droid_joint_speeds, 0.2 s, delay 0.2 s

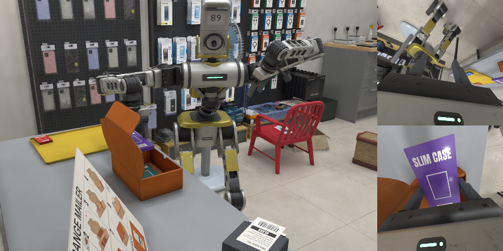R joints 87 65 -76 91 -91 102 1, 453 -381 112, -1 0 -100, -41 91 1, 83. L joints 128 39 -108 100 -31 96 -84, 324 123 249, -45 -21 -87, 58 -81 -11, 60. Torso joints 313. Base. Camera 1657 -360 602, -93 14 -34, 15 99 1

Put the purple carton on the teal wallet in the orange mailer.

[0.09, -0.75, -0.05, -1.04, -0.16, -0.04, -0.30, 0.33, 0.00, 0.00, 0.00, 0.00, 0.00, 0.00, 0.00, 0.45, 0.000, 0.000, 0.000, 0.00]
